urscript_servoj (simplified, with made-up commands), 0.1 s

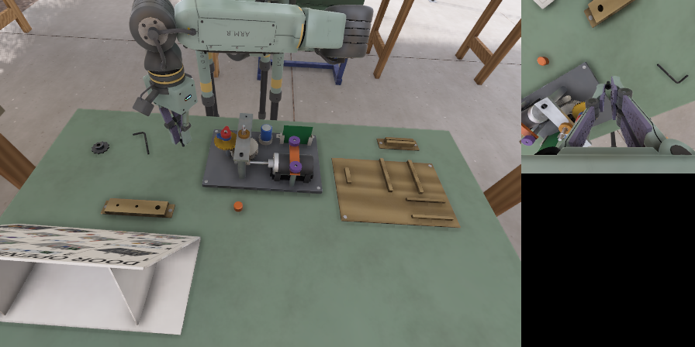R joints -38 111 71 119 64 95 -47, 569 -179 970, 2 -1 -100, -63 -78 0, 9. Torso joints 607. Base. Camera 1026 -79 1411, -59 12 -80, 14 99 4
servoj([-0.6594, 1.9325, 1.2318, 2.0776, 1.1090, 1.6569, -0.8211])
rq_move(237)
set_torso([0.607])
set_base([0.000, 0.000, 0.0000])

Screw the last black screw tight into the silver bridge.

servoj([-0.8100, 1.9731, 1.1540, 2.1749, 1.0250, 1.6546, -1.0880])
rq_move(255)
set_base([0.000, 0.000, 0.0001])
